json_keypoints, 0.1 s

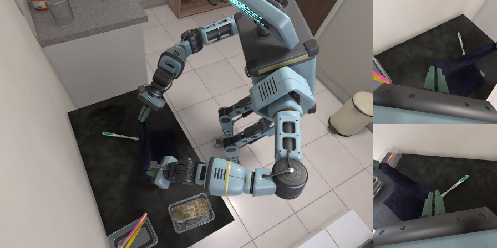R 621 208 909, 46 54 -70, 77 -64 1, 3. L 576 456 908, 61 -29 -74, -42 -91 1, 4. Camera 518 774 1796, -9 -51 -85, -100 5 7
{"right": {"points": [565.9, 142.6, 992.8, 612.5, 215.4, 908.8, 630.2, 200.5, 908.9]}, "left": {"points": [502.8, 490.1, 996.5, 571.2, 444.8, 908.0, 581.3, 466.9, 907.8]}}

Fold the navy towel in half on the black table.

{"right": {"points": [566.4, 142.0, 993.0, 614.2, 213.8, 908.9, 629.5, 200.9, 909.0]}, "left": {"points": [502.8, 490.2, 996.5, 572.0, 446.8, 908.0, 580.3, 464.9, 907.9]}}
